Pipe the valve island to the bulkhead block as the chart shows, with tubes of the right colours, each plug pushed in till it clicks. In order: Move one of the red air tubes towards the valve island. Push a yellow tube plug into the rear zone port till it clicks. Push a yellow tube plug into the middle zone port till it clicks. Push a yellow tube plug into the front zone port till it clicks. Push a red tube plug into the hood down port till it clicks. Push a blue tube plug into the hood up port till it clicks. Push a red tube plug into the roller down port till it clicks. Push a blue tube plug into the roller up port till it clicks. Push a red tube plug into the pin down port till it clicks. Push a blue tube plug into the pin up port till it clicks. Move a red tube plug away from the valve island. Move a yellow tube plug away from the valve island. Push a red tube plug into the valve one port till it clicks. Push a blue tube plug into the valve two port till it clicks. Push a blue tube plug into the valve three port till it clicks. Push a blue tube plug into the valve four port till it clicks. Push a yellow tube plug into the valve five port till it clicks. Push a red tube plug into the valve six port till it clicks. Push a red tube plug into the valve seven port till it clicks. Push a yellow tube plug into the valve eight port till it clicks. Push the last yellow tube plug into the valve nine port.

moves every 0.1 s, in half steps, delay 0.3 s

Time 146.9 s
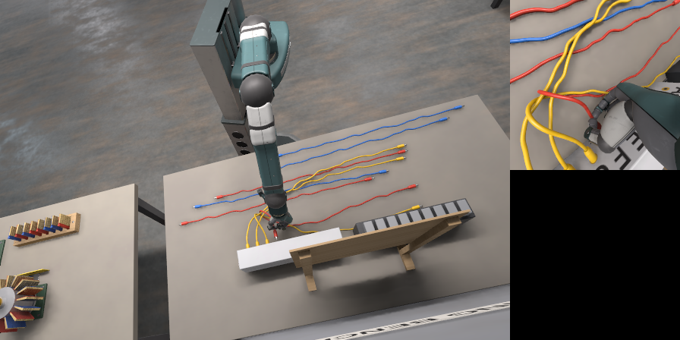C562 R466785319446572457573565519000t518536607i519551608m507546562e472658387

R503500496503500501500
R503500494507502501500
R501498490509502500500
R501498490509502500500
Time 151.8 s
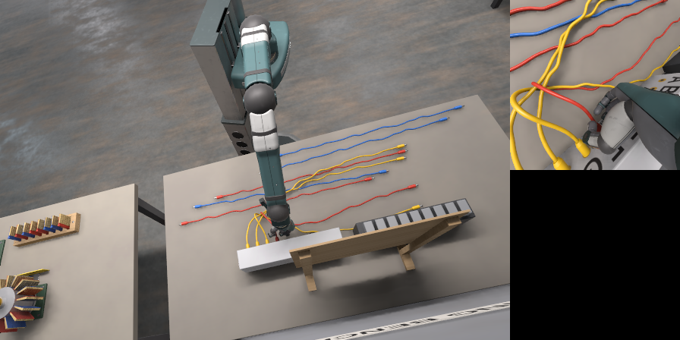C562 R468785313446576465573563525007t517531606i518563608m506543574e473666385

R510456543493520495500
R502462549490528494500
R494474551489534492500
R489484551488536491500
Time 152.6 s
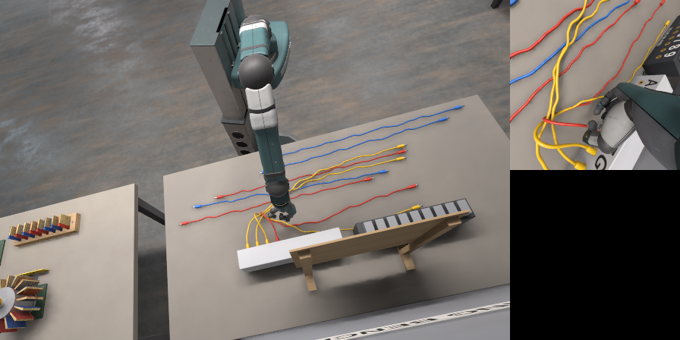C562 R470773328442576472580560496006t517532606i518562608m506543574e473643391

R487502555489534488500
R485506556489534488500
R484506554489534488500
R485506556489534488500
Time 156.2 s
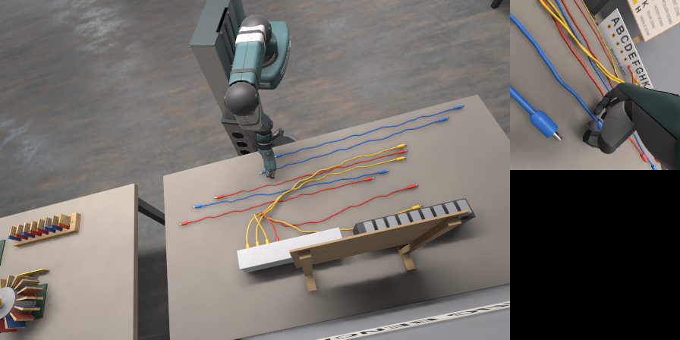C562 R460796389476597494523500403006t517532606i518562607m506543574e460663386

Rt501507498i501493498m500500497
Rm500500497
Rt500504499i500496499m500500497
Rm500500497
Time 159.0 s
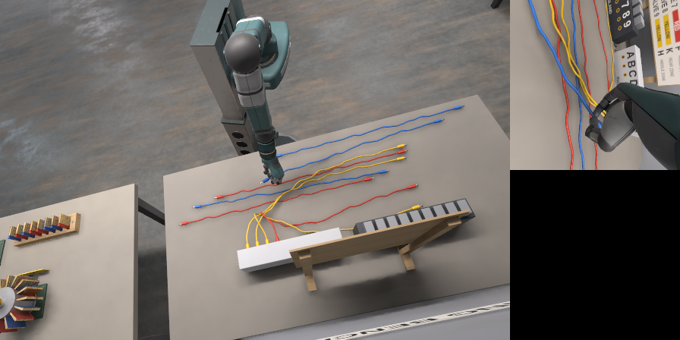C562 R464775369453588492563527427000t518539606i519555607m506545563e468631397

R514500456509468513500t501508496i502493496
R514502456509468513500t501509495i502491495
R513504457509466513500t501511494i502490494
R514506458509466513500t501512493i501489493
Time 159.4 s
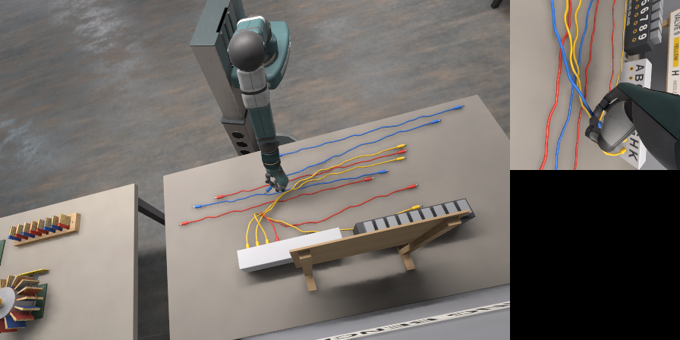C562 R466774359446583486575539446000t518539606i519555607m506545563e470631397

R514506458509466513500t501513492i501487492
R512508459508468511500
R510512460508468511500
R509516463510466510500t501513492
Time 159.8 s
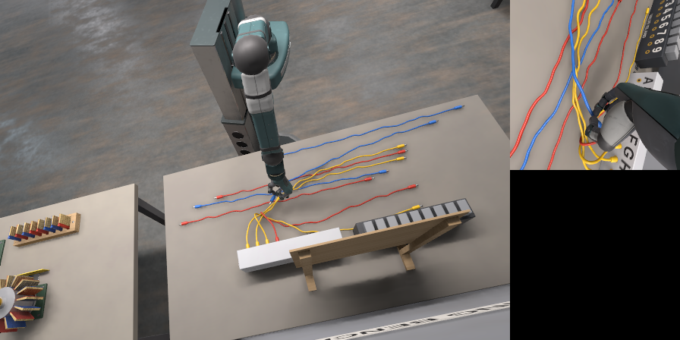C562 R469774350443579478581550469000t519540606i520555607m506545563e473634396

R510522465510466510500
R511530462509466509500
R511534458509468509500
R512530450506478506500
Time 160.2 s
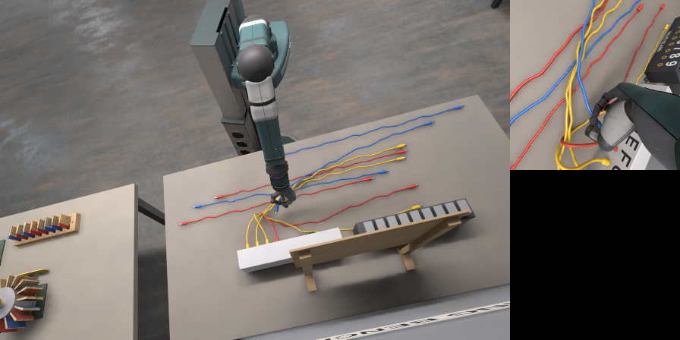C562 R471777341443576469581559493000t519540606i520555607m506545563e474639393

R511524446501490502500
R511514449
R508508457t501512493i501489493
R508504468t500510494i500490494
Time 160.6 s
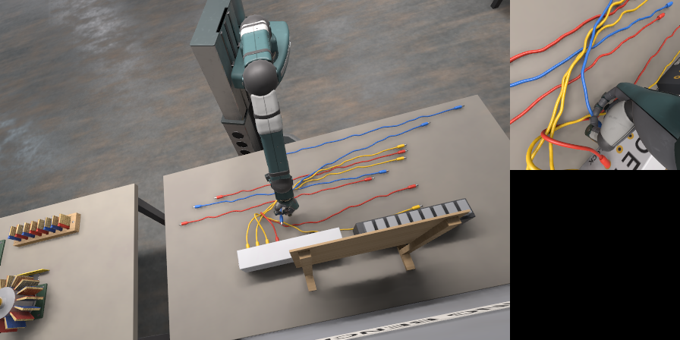C562 R473783331446575462576563514000t519540606i520555607m506545563e476650389

R505502479t500509495i500491495
R503500489500498500500t500506497i499494497
Rt498506497
hold
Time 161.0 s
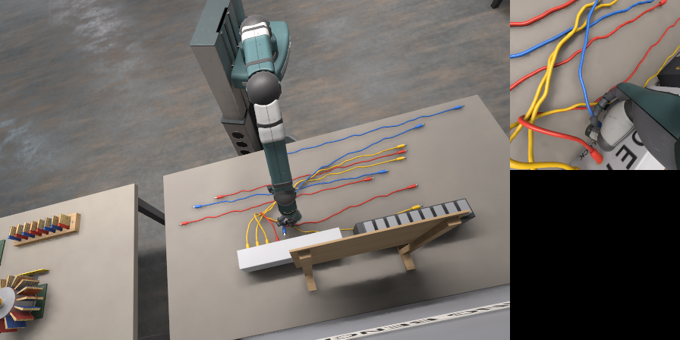C562 R475786322446575461576563515000t519540606i521555607m506545563e477657387

hold
hold
R501498497500498500500
R502496495503496501500
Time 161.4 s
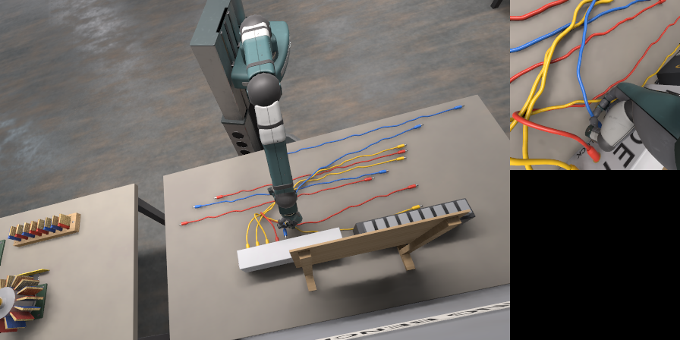C562 R475786320446574461576563516000t518539606i519555608m506545563e477658387

R503496494504492503500
R503496494504490503500
R503496494504492503500
R502496495
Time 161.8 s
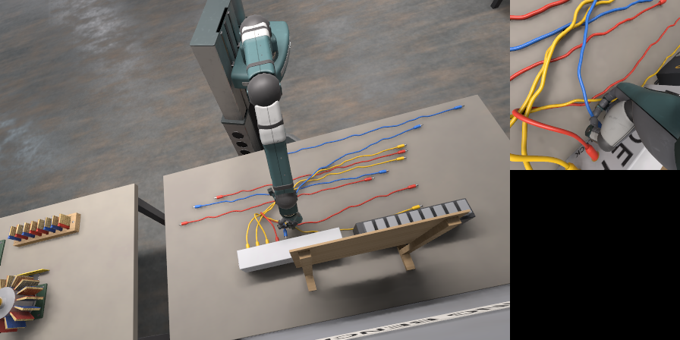C562 R476785319446575461575563518000t518539606i519555608m506545563e477658387

R502498495
R501500493
R501500490
R502500492
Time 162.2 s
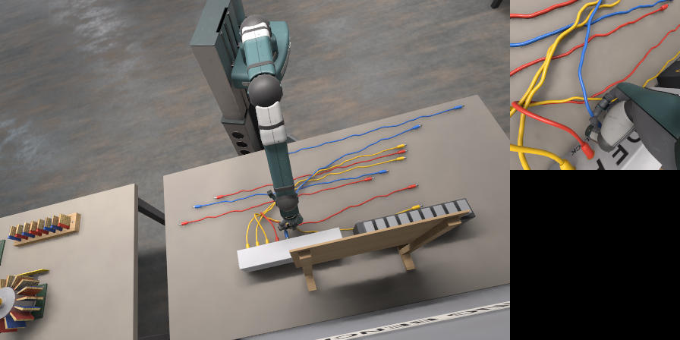C562 R476784318447575459573564523000t518539606i519555608m506545563e477659387

R502500492
R501500493500498500500
Rt500507496i501493496
R500500496500500500500t500509495i501492495
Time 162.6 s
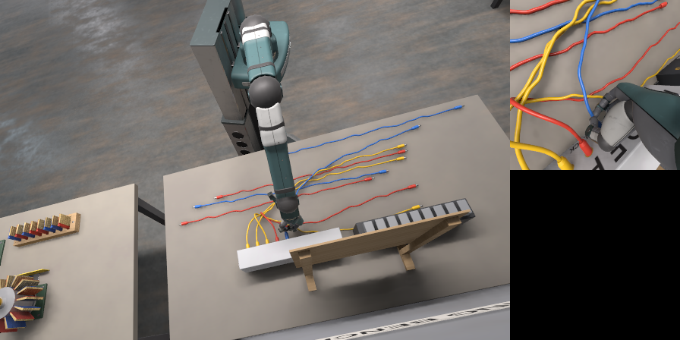C562 R477785316447575460573564523000t518539606i519555608m506545563e477660386

Rt501510494i502490494
Rt501511494i502489494
R502498495t502515491i503486491
R501498493t502518488i502483488
R501498490t501519488
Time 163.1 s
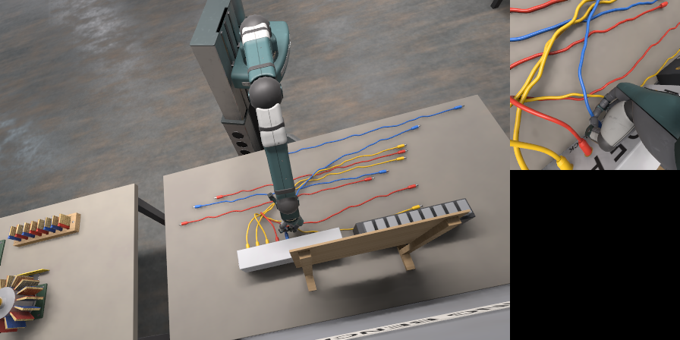C562 R477785316448575460573564523000t518539606i519555608m506545563e477661386

R503498485
R504498482
R503498480
R504496477
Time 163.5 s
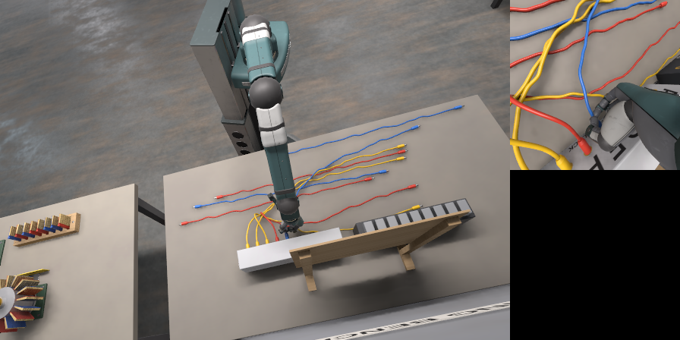C562 R477784315448575459573564523000t518540606i519555608m506545563e477662386

R504496475
R504498477
R504496477
R503496480
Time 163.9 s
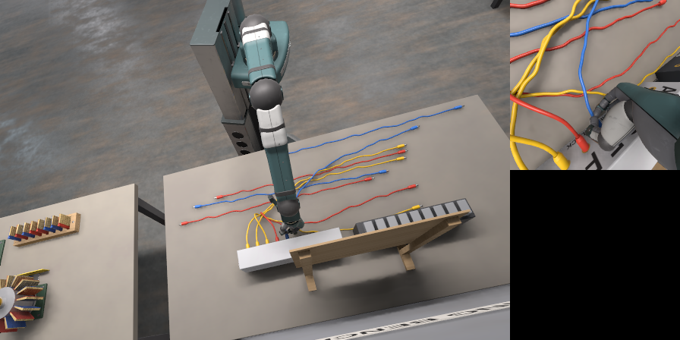C562 R477784313448575460573564524000t518540606i519555608m506545563e477664386

R502498487
R501498497
R498500505
R497500511
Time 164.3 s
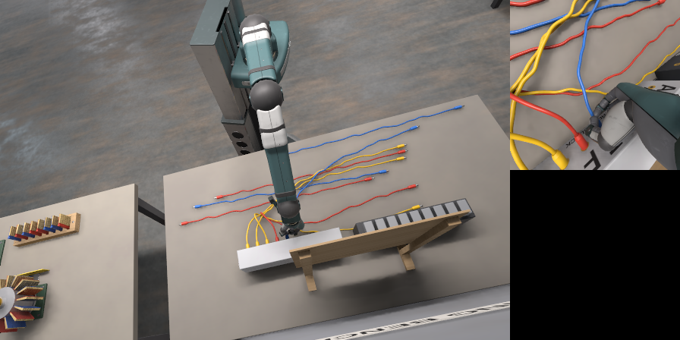C562 R477784313448575460573564524000t518540606i519555607m506545563e477665386

R499500510t503519487i504482488
Rt503517488i504483488
Rt503518488i504482488
Rt503519487i504482487
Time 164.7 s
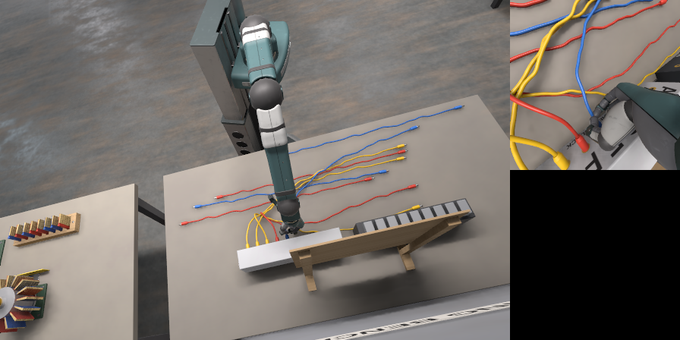C562 R477784314448575459573564523000t518540606i519555608m506545563e477662386

hold
Rt502513491i503487491m500500502
Rt500502497i500498497m500499506
Rt500493500i499506499m500499510
Rt500492500i499507499
Rt500492500i499507500m500500505
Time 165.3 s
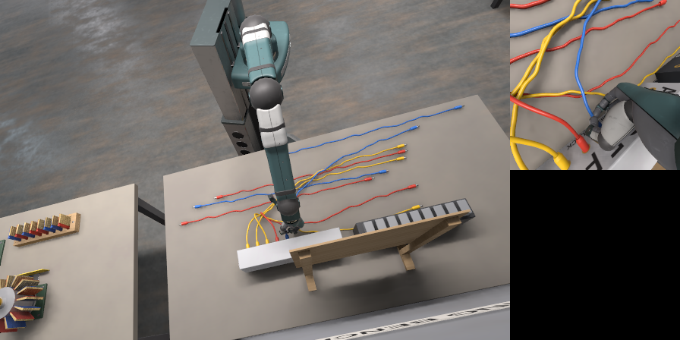C562 R477784314448575459573564523000t518540607i519555608m506545564e477662386

Rt500496500i500503500m500500502
Rt500499500m500500502
R500498500i500499500
R504488507t500501500
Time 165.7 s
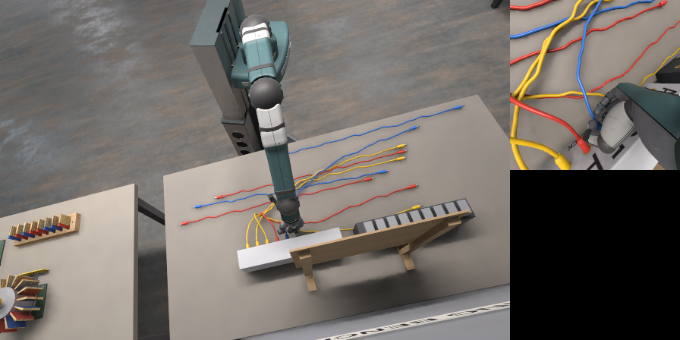C562 R477784315448575459573564523006t518532606i518562607m506544573e477662386

R508476511
R506464519496508497500
R498458526494518497500
R487462526492526493500
R473470522491532491500
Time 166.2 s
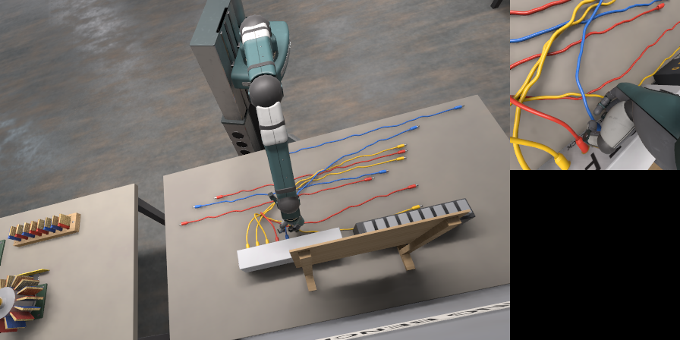C562 R478782316448575459573564523006t518532606i518562607m506544574e478659387

R465480515491534491500
R462488509491536491500
R463496507490536490500
R461498503488536491500
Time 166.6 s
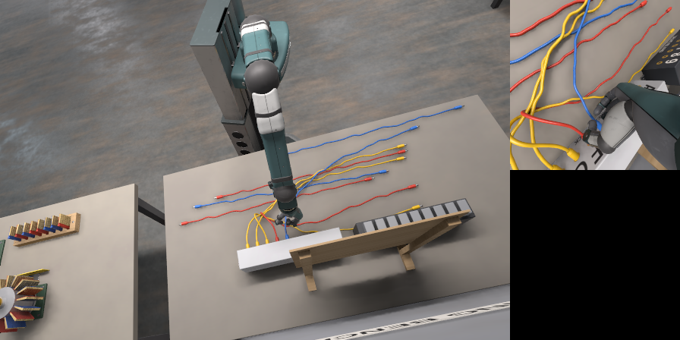C562 R475774321444575464579561506006t518532606i518562607m506544574e476647390

R462502501490534490500
R461502499490534490500
R460504497490534490500
R459504495490534490500
